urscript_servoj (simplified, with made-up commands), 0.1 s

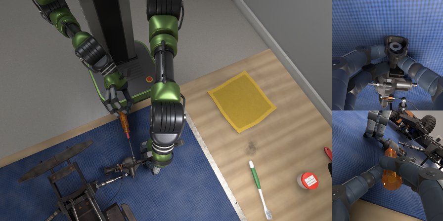R joints -12 -14 123 14 -52 43, 577 -147 53, 98 -15 -11, -4 -74 68, 1, tips 0 -10 144, 12 -1 143, -12 17 145. L joints -24 60 32 5 -56 -158, 745 -137 28, -15 -28 -95, 98 -14 -12, 9, tips 0 20 144, 12 -9 144, -12 -4 145. Torso joints 546. Camera 847 -165 722, -30 21 -93, 44 90 6
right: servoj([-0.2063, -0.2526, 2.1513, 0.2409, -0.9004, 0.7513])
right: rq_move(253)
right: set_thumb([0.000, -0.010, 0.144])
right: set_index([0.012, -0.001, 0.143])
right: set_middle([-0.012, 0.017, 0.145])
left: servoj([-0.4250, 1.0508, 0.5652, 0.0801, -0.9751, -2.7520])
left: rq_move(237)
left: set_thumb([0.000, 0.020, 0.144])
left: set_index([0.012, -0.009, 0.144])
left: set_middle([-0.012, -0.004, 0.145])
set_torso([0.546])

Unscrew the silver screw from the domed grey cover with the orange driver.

right: servoj([-0.1385, -0.2971, 2.0828, 0.8247, -0.5663, 0.7068])
right: rq_move(255)
right: set_thumb([0.000, 0.017, 0.127])
right: set_index([0.012, -0.004, 0.142])
right: set_middle([-0.012, -0.024, 0.118])
left: servoj([-0.4255, 1.0542, 0.5562, 0.0806, -0.9718, -2.7550])
left: rq_move(255)
left: set_thumb([0.000, -0.014, 0.125])
left: set_index([0.012, 0.025, 0.121])
left: set_middle([-0.012, 0.016, 0.135])
